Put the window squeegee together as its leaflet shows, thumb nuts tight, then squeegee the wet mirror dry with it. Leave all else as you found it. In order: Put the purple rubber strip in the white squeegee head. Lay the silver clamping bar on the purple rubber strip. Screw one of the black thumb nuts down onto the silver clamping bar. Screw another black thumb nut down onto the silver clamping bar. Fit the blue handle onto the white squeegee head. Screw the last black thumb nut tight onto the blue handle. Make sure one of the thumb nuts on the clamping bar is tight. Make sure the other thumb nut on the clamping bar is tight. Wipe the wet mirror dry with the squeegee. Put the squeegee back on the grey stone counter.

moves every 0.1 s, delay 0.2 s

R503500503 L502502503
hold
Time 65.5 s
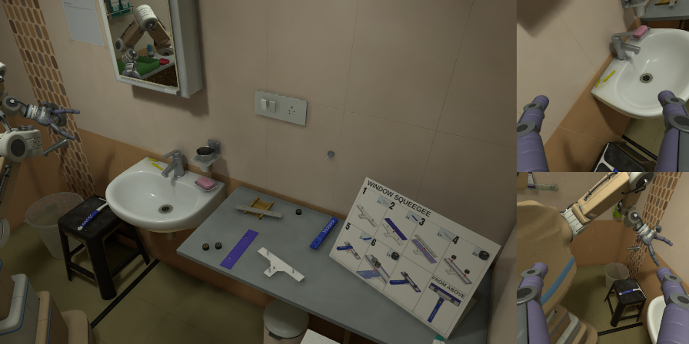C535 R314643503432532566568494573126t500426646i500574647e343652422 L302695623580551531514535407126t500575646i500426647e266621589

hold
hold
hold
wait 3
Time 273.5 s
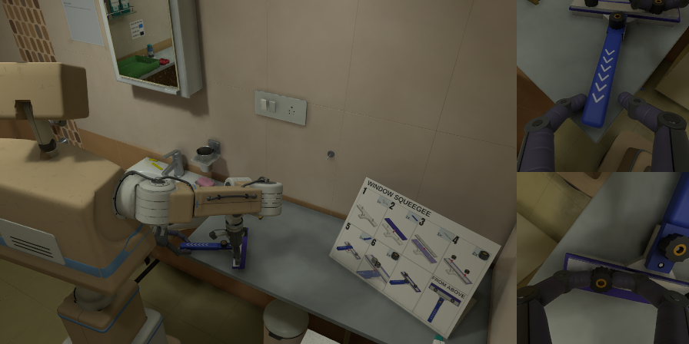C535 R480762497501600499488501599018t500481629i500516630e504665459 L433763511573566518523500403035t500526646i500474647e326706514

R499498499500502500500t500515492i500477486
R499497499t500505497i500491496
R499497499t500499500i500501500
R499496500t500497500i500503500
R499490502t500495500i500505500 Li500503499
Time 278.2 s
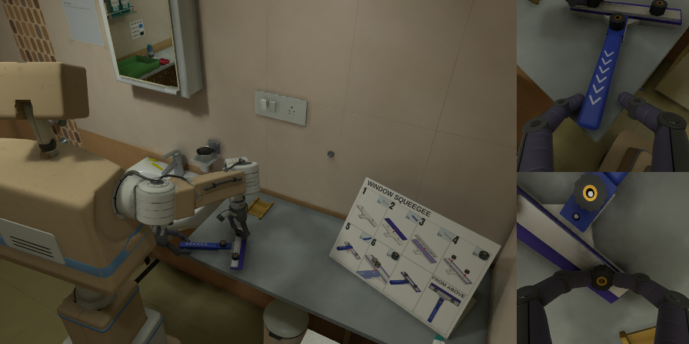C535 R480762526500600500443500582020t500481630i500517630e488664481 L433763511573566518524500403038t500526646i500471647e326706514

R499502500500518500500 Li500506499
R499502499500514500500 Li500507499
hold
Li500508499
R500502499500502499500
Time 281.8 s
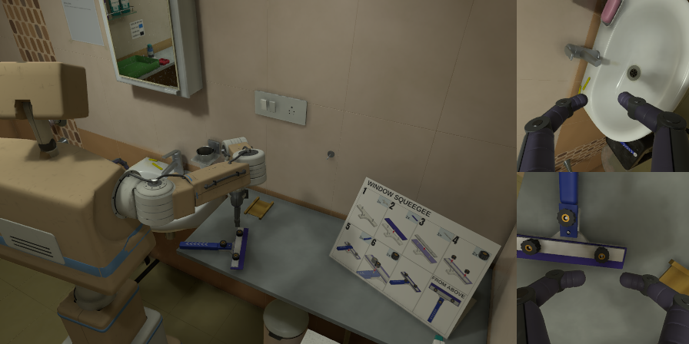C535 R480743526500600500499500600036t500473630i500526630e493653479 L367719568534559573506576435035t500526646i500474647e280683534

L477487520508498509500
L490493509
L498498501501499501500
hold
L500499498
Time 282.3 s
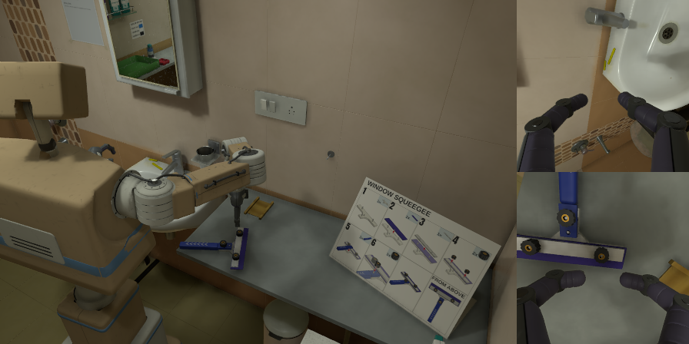C535 R480743527500600500499500600036t500473630i500526630e493653479 L353712581522553582495584447035t500526646i500474647e272678533

hold
hold
hold
R500499498 L501500498
hold
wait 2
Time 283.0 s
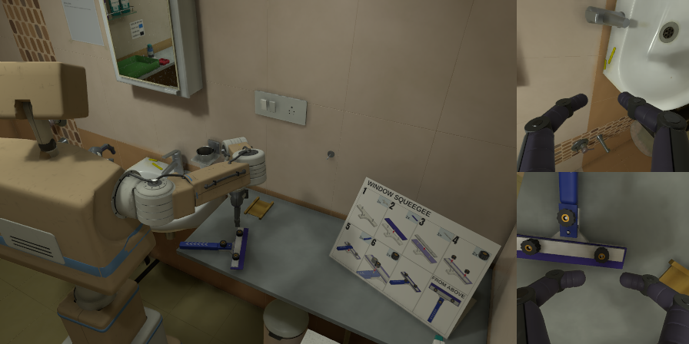C535 R480743526500600500499500600036t500473630i500526630e493653479 L353712581521553582495585447035t500526646i500474647e273677534

B500502500
B501507499
B502515498
B502523498
B503531497
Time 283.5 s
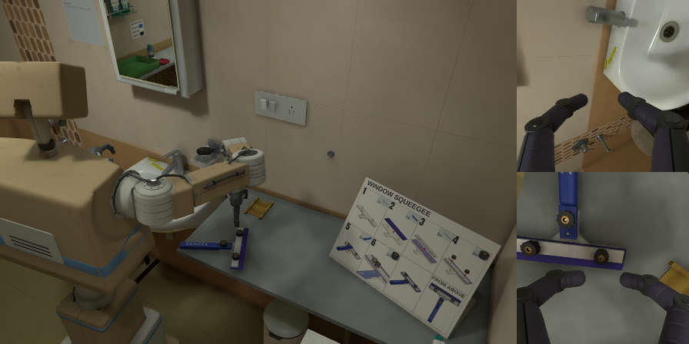C535 R479744527500600500499500600036t500473630i500526630e492653480 L352712582521553582494585447035t500526646i500474647e272677535

B504538496
B505545495
B506550495
B506555495
B507560494
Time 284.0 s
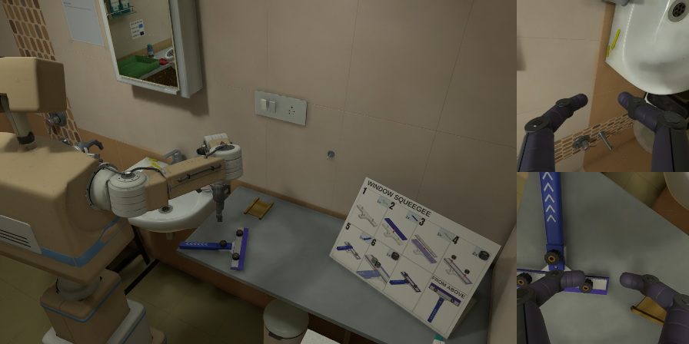C535 R462743535500600500501500600036t500473630i500526630e476653486 L336712591522553582494585447035t500526646i500474647e257677544

B507563494
B507567494
B507568494
B508568493
B508570493
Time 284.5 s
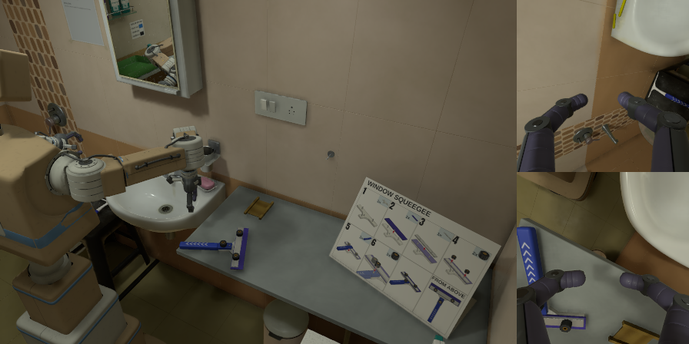C535 R433744548500600500503500600036t500473630i500526630e447653499 L308712608524553581493585447035t500526646i500474647e229677563

B508568493
B507567494
B507563494
B506563495
B506558495
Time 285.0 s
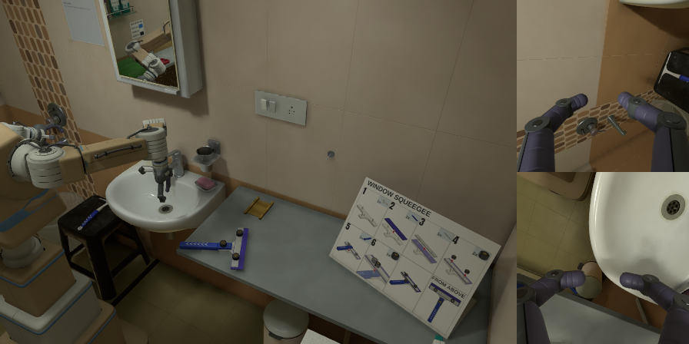C535 R406743560499600501506499600036t500473630i500526630e415653515 L283709622526552581490585449035t500526646i500474647e199677583

B504552497
B503546498
B504537495
B503527496
B503521497
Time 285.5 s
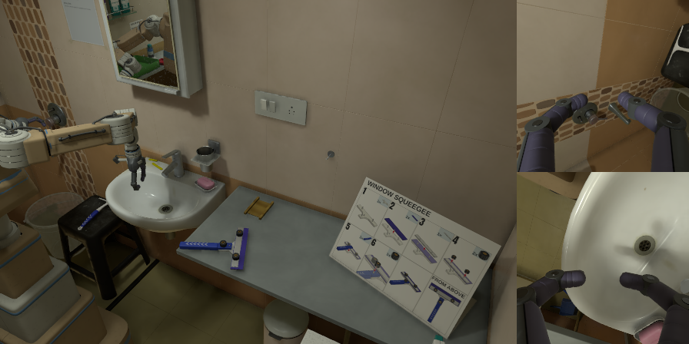C535 R376743579501600499507501600036t500473630i500526630e388653529 L253713644528553580491584447035t500526646i500474647e173677600

B503513498
B502507499
hold
hold
hold
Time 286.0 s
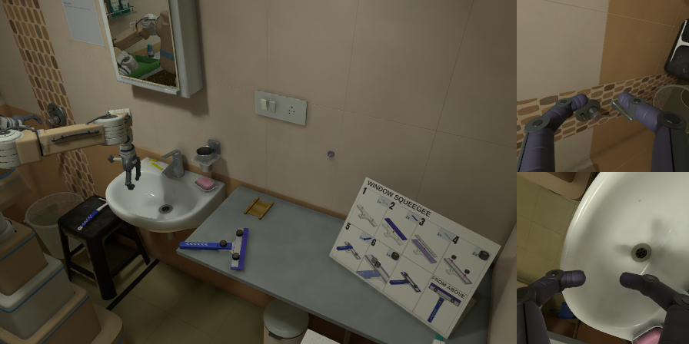C535 R370743581501600499508501600036t500473630i500526630e380653533 L249712647528553580490584447035t500526646i500474647e165677607

hold
hold
hold
hold
hold
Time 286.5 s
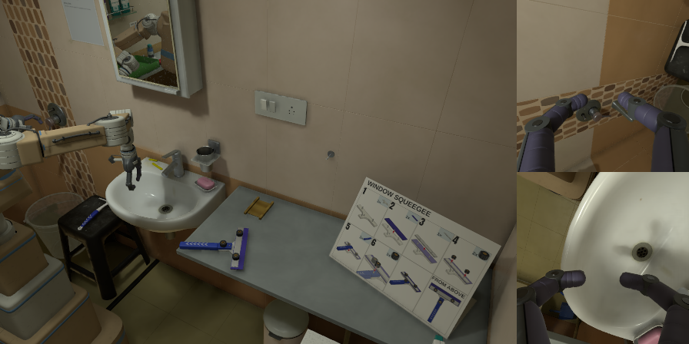C535 R371743581500600500508500600036t500473630i500526630e380653532 L249712647528553580490585448035t500526646i500474647e165677607

R500499499500477500500t500497500i500503500e497491506
R499499499500454500500
R499498499500446500500
R500498498500446500500
R500498498500446500500
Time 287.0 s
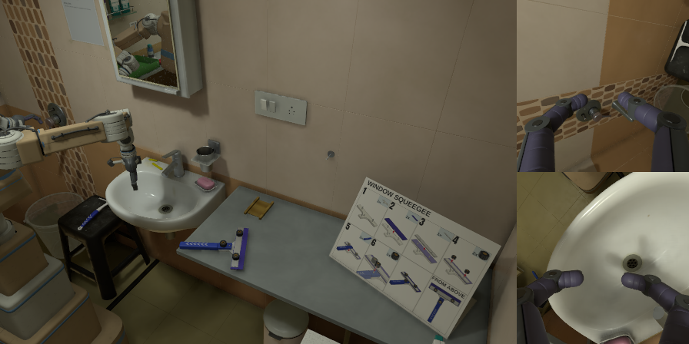C535 R371744581501600500464500593041t500471630i500528630e379650533 L250712646529553580490585448035t500526646i500474647e166677607

R500499498500446500500
R500499499500446500500
R499499499500446500500
R499498499500446500500e495488506
R501498497499449499500
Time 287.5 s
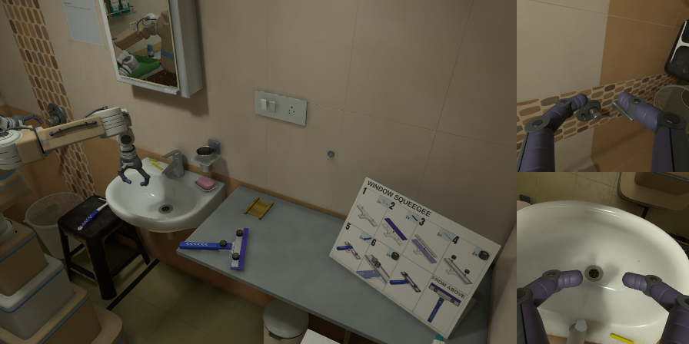C535 R371744581500600500401500516042t500471630i500529630e379646534 L250712646528553580490585448035t500526646i500474647e165677607

R508499493498464495500
R516500487498479491500
R525500479499486489500e508503489
R532500474498488489500e514510482
R538501470497488489500e514509479
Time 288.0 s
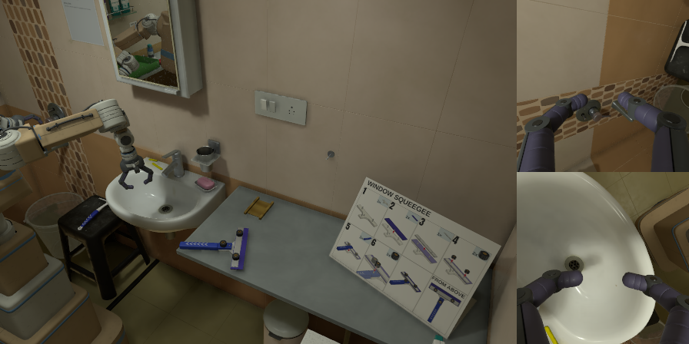C535 R376744577510600499414508449042t500471630i500529630e378641535 L249712646529553580490585448035t500526646i500474647e165677607

R540502469497488489500e514507478
R542502468496488488500e513507477
R541502468495488488500
R542502467495488488500
R542503467495488489500e510509474
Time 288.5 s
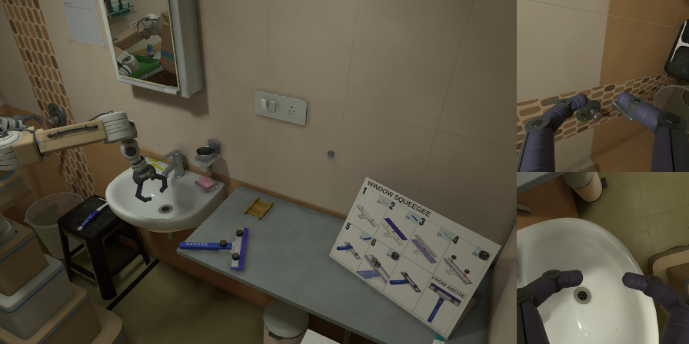C535 R399745561531595498432520430042t500471630i500529630e387645523 L250712646529553580490585448035t500526646i500474647e165678607

R541503468494489489500e509514473
R541503468493489489500e507512475
R541503468493489489500e505512475
R541503468493489488500e504511475
R541504468492489488500e503510477
